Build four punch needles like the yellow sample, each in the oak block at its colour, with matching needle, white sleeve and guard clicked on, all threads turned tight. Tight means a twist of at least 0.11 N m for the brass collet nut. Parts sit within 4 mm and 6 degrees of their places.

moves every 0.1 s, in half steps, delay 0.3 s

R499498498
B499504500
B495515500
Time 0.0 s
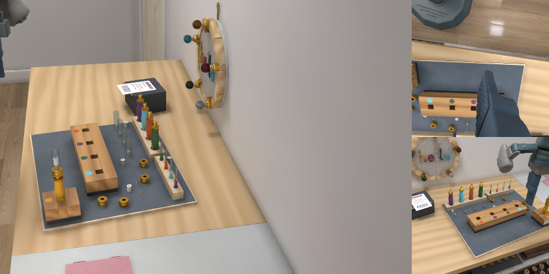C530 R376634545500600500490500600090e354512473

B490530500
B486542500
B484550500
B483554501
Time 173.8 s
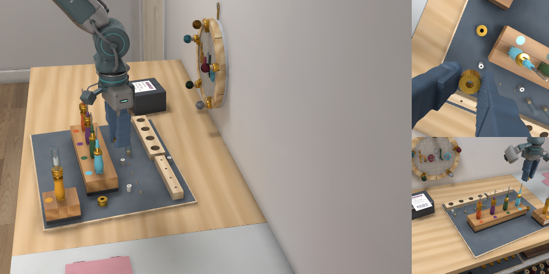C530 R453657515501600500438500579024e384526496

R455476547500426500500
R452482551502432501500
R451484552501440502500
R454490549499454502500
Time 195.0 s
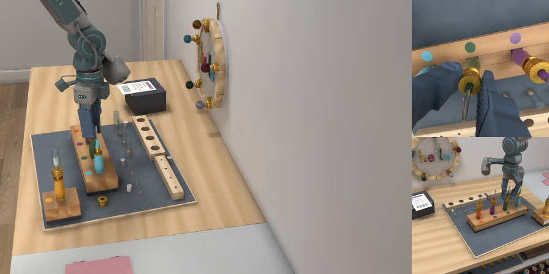C530 R434672544499600501535500594024e384532514

R503498488498612499500
R501498488500614500500
R500498487500614500500
R498498487499612502500
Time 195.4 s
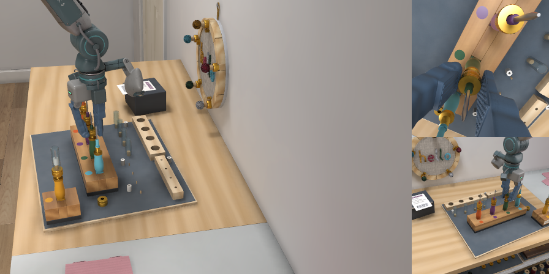C530 R436672542500600500593500536024e385532513

R496498486499608502500
R493498490500592500500
R494498492500564500500
R495498494500536500500
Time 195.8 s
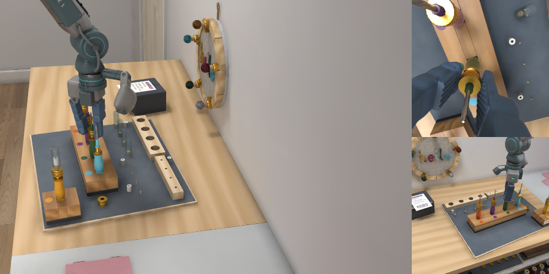C530 R436672540500600500589500455024e385531512

R497498497499516502500
hold
hold
R499498498500498500510
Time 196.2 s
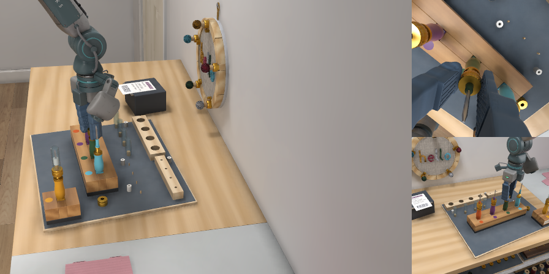C530 R436672539500600500570500429024e385531511

hold
hold
hold
R499496498500498500500
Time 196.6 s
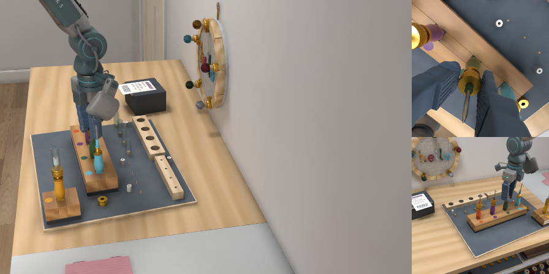C530 R436672539500600500570500429032e385531512

R503496497500482500500
R507498498500460500500
R505498504500428500500
R504498509501402498500
R502496513501390498500
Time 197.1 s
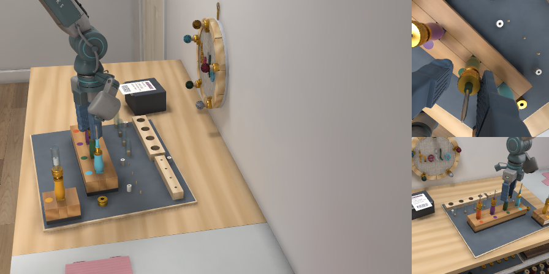C530 R436672539500600500577500436034e386532511

R500496513500388500500
R496496513500388500500
R492498512500388500500
R489498509500386500500
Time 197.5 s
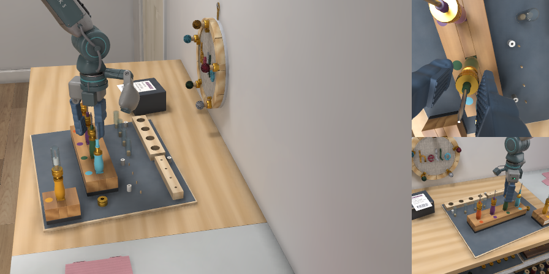C530 R437672541500600500600500503034e386532513

R487498509502386501500
R484496506502388501500
R483496501500388500500
R484498499501386498500
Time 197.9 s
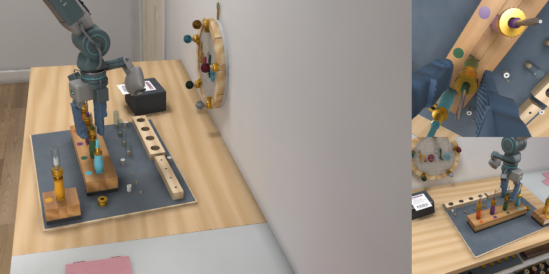C530 R436672544500600499564501577034e385532514

R484498497500386500500
R483498493500388500500
R484498491500388500500
R487496488500386500500
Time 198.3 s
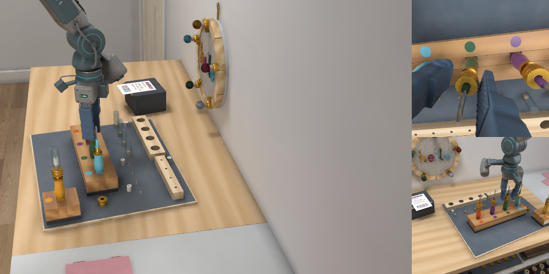C530 R433672545501600500484500599034e383531515

R490496485499386502500
R494498484499388502500
R496498484500388500500
R499498483500386500500
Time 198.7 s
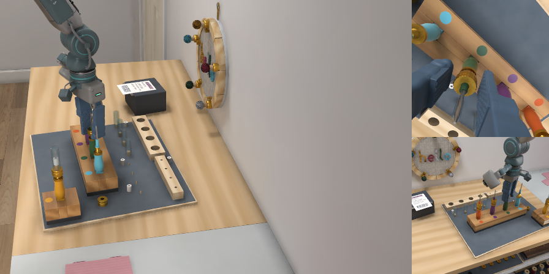C530 R430672543500600500415500553034e382530513

R499496481498386499500
R505498483498388499500
R508498486500388500500
R510498488500386500500
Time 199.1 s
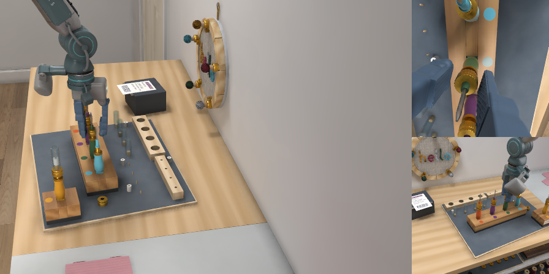C530 R430672541500600501402500482034e382529512

R511498491498386499500
R512498493498390499500
R511496497500398500500
R508496500501422498500
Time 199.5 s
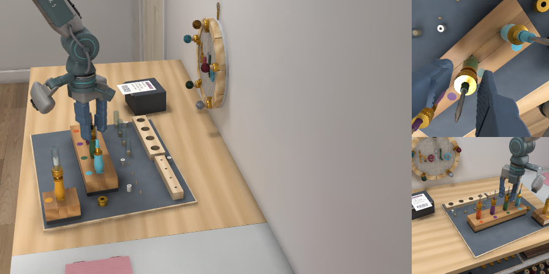C530 R432672538499600500458500409034e384530511

R503498503501450498500
R501498504500476500500
hold
hold
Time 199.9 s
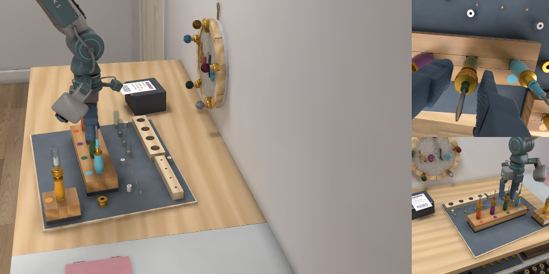C530 R434672538500600500523500403034e385530511

hold
R497496497501500498467
hold
R499498498500500500500
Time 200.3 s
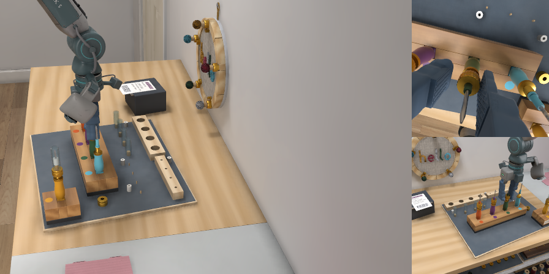C530 R434672538499600500529500404034e385531511

hold
R499498498500510500500
R494498498500528500500
R492498498500556500500
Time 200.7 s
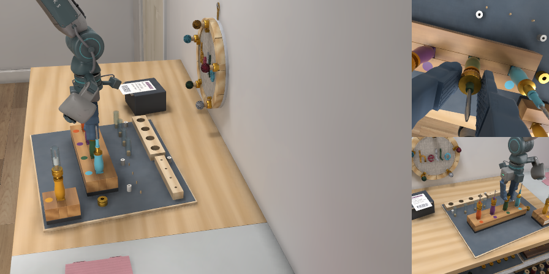C530 R434672538500600500529500404024e385531511

R490498499500586500500
R487498500502604501500
R487498502502612499500
R488498505502614499500
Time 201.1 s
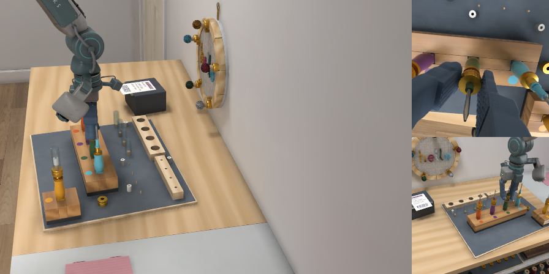C530 R433672538499600499499499400024e384530511

R491498508502614501500
R493498508502612501500
R495498509502612501500
R497498510502614501500
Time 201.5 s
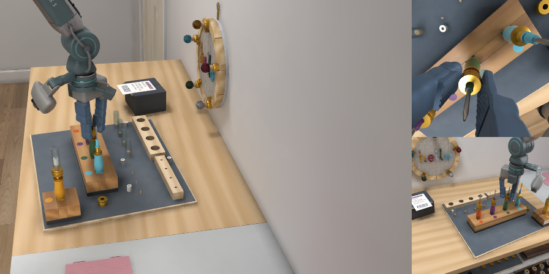C530 R431672539500600500425500434024e383530512

R500498508501614498500
R502498509501614498500
R504498507501614498500
R507498506501612498500
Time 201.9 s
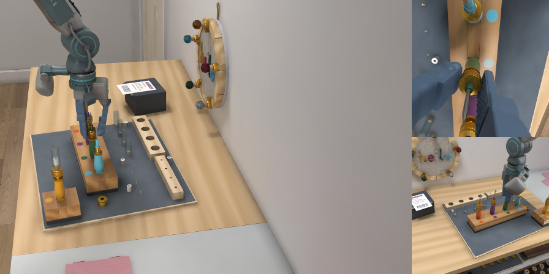C530 R430672542499600500401499512024e383530513

R507498504501612498500
R508498502501614498500
R508498500501614498500
R509498496501612498500
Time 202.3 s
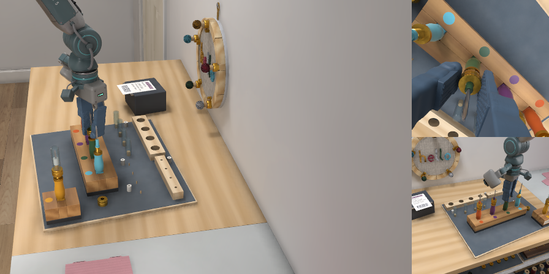C530 R432672544499600500443500582024e383531514

R510498495500612500500
R509498492500614500500
R507498492498614499500
R505498489498612499500
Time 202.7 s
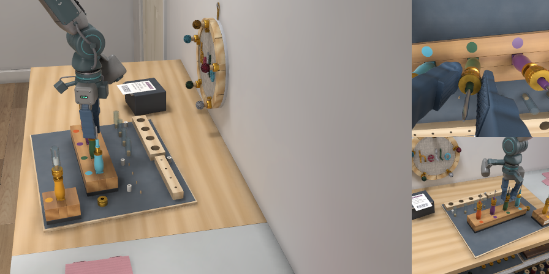C530 R434672544500600500524500597024e384532514

R503498488498612499500
R502498486500614500500
R500498485500614500500
R498498487499612502500
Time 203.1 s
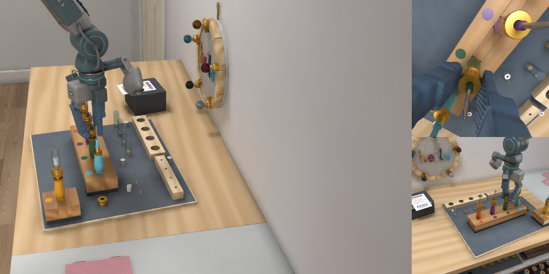C530 R436672543500600500584500555024e385532513

R495498488499608502500
R495498490500590500500
R494498492500564500500
R495498494499538502500
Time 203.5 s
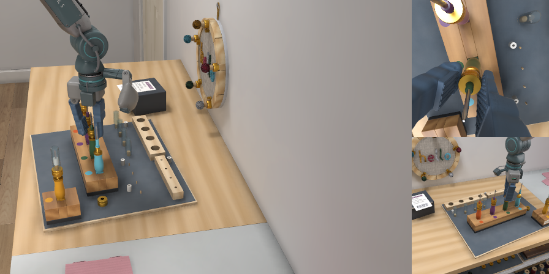C530 R436672541500600501596500473024e385532512

hold
hold
R499498498498500499500
hold
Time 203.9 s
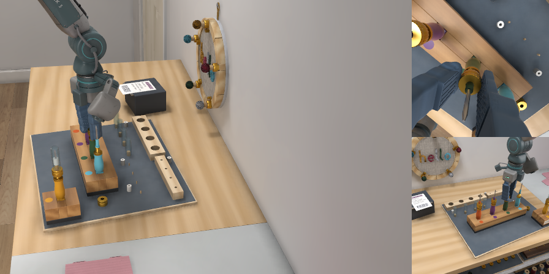C530 R436672539500600500571500430024e385531511

hold
R499498498500500500500
hold
hold
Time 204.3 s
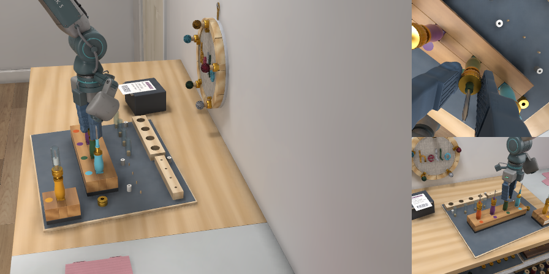C530 R436672539500600500570500429024e385531512

R499498498500500500510
hold
hold
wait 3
R501498498500490500500
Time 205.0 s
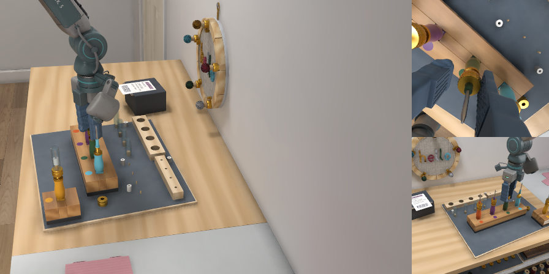C530 R436672539499600500570500429034e385531511

R505498497500472500500
R506502500500444500500
R505506506501414498500
R503510511501396498500
R500512513500388500500
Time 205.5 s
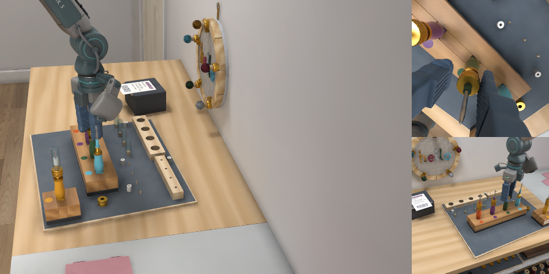C530 R436673539499600500580500440034e386532512

R498510514500386500500
R494504513501388498500
R491498510501388498500
R487496509500386500500
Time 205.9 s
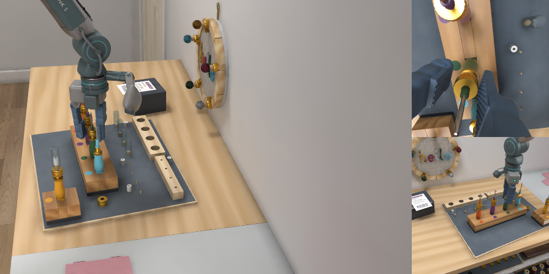C530 R437675542499600499599501514034e388534514

R485498508500386500500
R484498504500388500500
R485496502500388500500
R484496499502386501500
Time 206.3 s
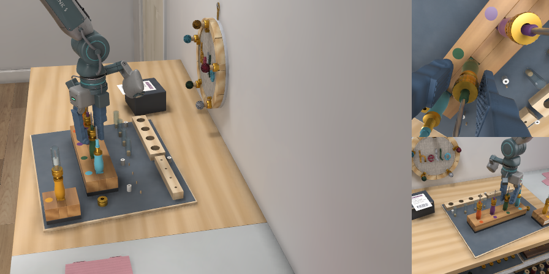C530 R435676545500600499555500583034e386534516

R483498495500386500500
R484498491500388500500
R486498490500388500500
R489498486500388500500
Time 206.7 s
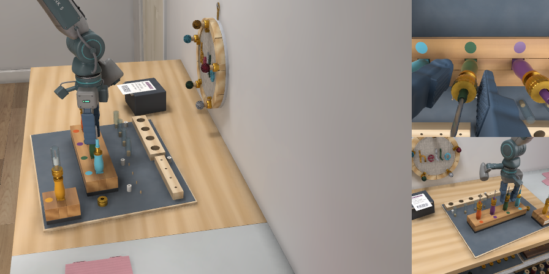C530 R433676545500600500484500599034e385533516

R491498483499386502500
R492496483499386502500
R497496482500388500500
R501498482498388499500
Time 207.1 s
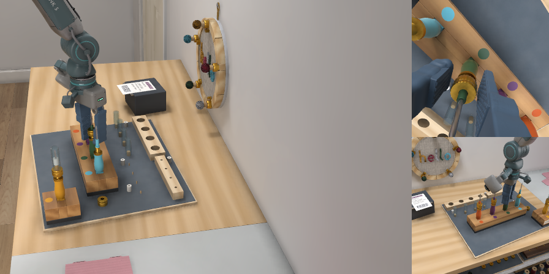C530 R430676543501600500416500554034e384532515

R503498482498386499500
R506498485500386500500
R508498488500386500500
R511498491498388499500
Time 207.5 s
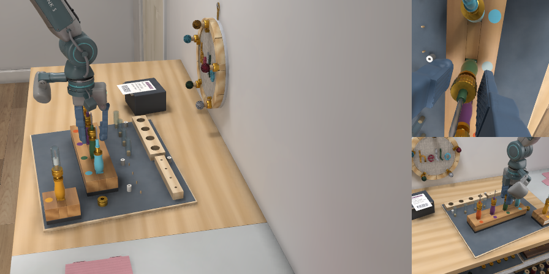C530 R430676540500600500404500472034e384531513

R512498493498390499500
R512496495500392500500
R511496499501408498500
R508496502501436498500
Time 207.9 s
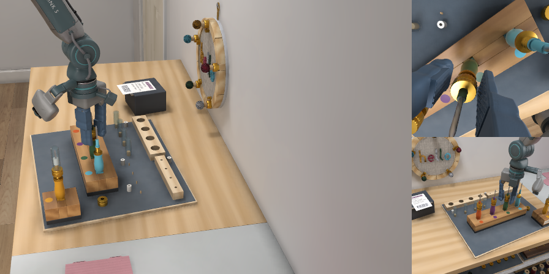C530 R432676538499600500467500406034e386532512

R501498502500464500500
R499498502500484500500
R498498499
hold
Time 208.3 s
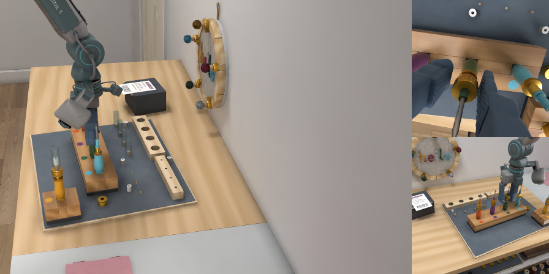C530 R434676538500600500526500403034e387533512

hold
R499498498500502500467
hold
hold
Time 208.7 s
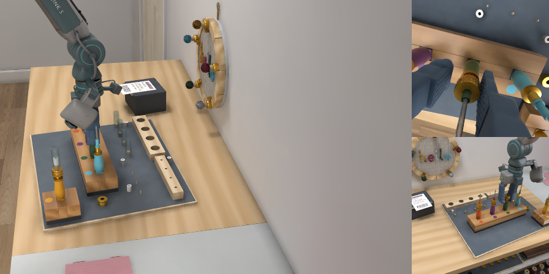C530 R434676538499600500530500404034e387533512

hold
R497498495500510500500
R495498494500528500500
R493498496498556499500
